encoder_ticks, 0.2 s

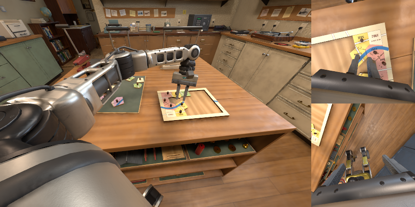R joints 152 40 -109 108 -40 99 -116, 306 -153 331, 0 0 -100, 0 -100 0, 110. L joints 88 33 -86 65 98 -101 53, 517 213 72, -23 -8 -97, -34 94 0, 24. Torso joints 298. Base. Head 38 41. Camera 106 52 399, 59 47 -66, 62 -78 0
3773,2506,809,3275,1594,3176,725,110,3050,2420,1075,2788,3168,898,2653,24,298,0,0,2048,2484,2515

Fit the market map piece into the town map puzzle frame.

3774,2505,809,3274,1594,3178,725,110,3057,2519,1080,2911,3185,897,2720,24,297,0,0,2048,2484,2515
